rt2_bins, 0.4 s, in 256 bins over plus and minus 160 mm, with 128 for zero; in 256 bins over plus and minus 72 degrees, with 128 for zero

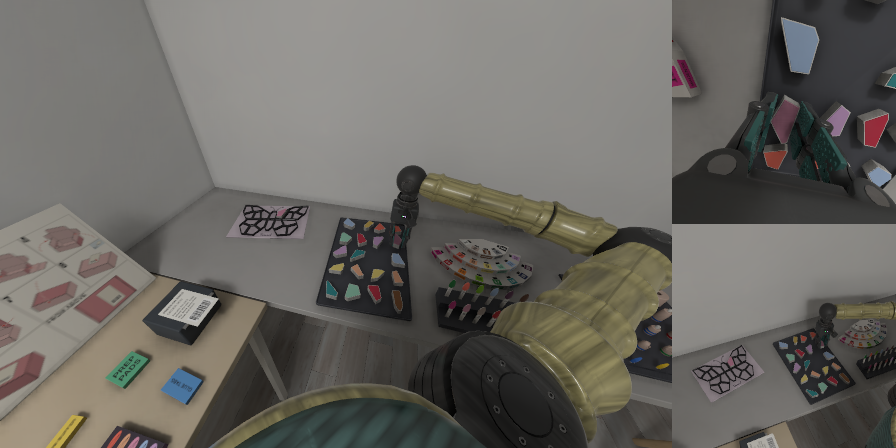R 444 -601 844, -1 1 -100, 81 58 0, 29. Base. Head -39 39. Camera 117 -55 1388, 61 -49 -62, -62 -78 0

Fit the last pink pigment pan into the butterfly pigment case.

0 161 148 146 128 128 133 208 128 128 128 128 128
